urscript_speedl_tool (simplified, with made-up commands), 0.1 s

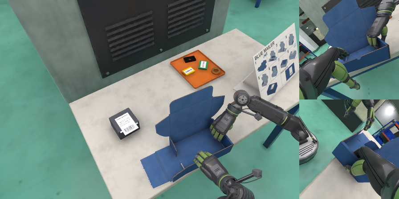R 291 959 534, -4 100 -3, -73 -5 -68, 2, tips 18 40 123, 21 60 125, 5 55 125, -12 52 121, -27 55 109. L 198 893 365, -3 93 37, 51 33 -79, 96, tips 15 17 121, 21 -99 125, 4 -104 126, -12 -99 121, -28 -98 105. Base. Camera 989, -5 77 63, 100 6 0

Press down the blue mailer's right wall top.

right: speedl(in_tool([0.000, 0.000, 0.000, 0.00, 0.00, 0.00]), a=5)
right: rq_move(255)
right: set_thumb([-0.012, -0.002, 0.001])
right: set_index([0.000, 0.000, 0.000])
right: set_middle([-0.003, 0.009, 0.003])
right: set_ring([0.000, -0.016, -0.011])
right: set_little([0.000, 0.000, 0.000])
left: speedl(in_tool([0.006, 0.006, -0.006, 0.03, -0.02, 0.00]), a=5)
left: rq_move(23)
left: set_thumb([-0.001, -0.056, 0.014])
left: set_index([0.000, 0.000, 0.000])
left: set_middle([0.000, 0.017, 0.000])
left: set_ring([0.000, 0.011, -0.001])
left: set_little([0.000, 0.000, 0.000])
set_base([0.000, 0.000, 0.00])
